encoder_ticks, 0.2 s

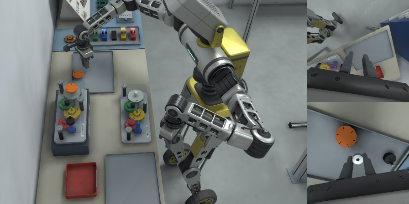R joints 86 59 -106 75 -87 71 0, 488 -412 900, 0 0 -100, 27 -96 0, 26. L joints 135 77 -116 122 -72 100 -9, 333 324 1122, 0 0 -100, 80 59 1, 26. Torso joints 465. Base. Camera 726 1016 2261, -27 -60 -76, -93 36 5
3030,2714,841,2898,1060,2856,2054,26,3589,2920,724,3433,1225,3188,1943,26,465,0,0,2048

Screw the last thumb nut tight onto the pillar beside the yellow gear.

3070,2741,822,3046,1030,2869,2091,0,3587,2922,723,3435,1222,3185,1943,26,466,0,0,2048
